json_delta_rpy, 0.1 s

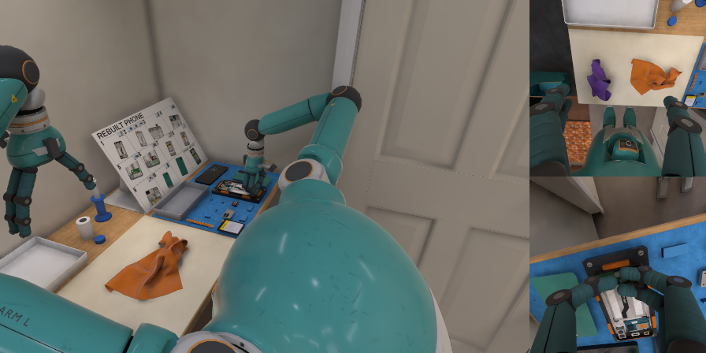R 325 -549 21, 0 0 -100, 18 98 0, 0, tips 0 -9 130, 12 10 132, -12 6 130. L 480 45 313, 0 0 -100, 0 -100 0, 126, tips 0 75 145, 12 -74 147, -12 -74 147. Base. Camera -37 379 664, 29 -81 -50, -94 -34 2

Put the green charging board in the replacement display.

{"right": {"thumb": {"thumb_x": 0.0, "thumb_y": -1.6, "thumb_z": 0.7}, "index": {"index_x": 0.0, "index_y": 1.0, "index_z": 1.0}}}
